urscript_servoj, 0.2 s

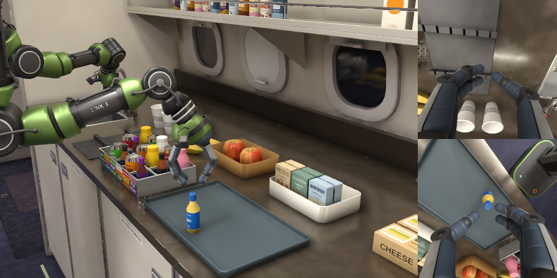R joints 25 -9 117 -14 -70 -159, 418 -405 148, 0 0 -100, -69 72 0, 26, tips 0 -22 145, 12 21 146, -12 21 147. L joints 9 27 67 -38 -82 -107, 636 373 127, 0 0 -100, 16 99 0, 12, tips 0 15 145, 12 -14 147, -12 -14 146. Torso joints 836. Base. Camera -191 -1174 579, 62 72 -32, 76 -65 -1
servoj([0.4357, -0.1568, 2.0417, -0.2478, -1.2293, -2.7664]) # right
rq_move(202) # right
set_thumb([0.000, -0.022, 0.145]) # right
set_index([0.012, 0.021, 0.146]) # right
set_middle([-0.012, 0.021, 0.147]) # right
servoj([0.1503, 0.4737, 1.1774, -0.6665, -1.4344, -1.8632]) # left
rq_move(231) # left
set_thumb([0.000, 0.015, 0.145]) # left
set_index([0.012, -0.014, 0.147]) # left
set_middle([-0.012, -0.014, 0.146]) # left
set_torso([0.836])
set_base([0.000, 0.000, 0.0000])

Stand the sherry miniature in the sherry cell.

servoj([0.4340, -0.1572, 2.0285, -0.2502, -1.2158, -2.7610]) # right
rq_move(207) # right
set_thumb([0.000, -0.020, 0.145]) # right
set_index([0.012, 0.020, 0.146]) # right
set_middle([-0.012, 0.019, 0.147]) # right
set_index([0.012, -0.014, 0.146]) # left
set_base([0.000, 0.000, -0.0001])
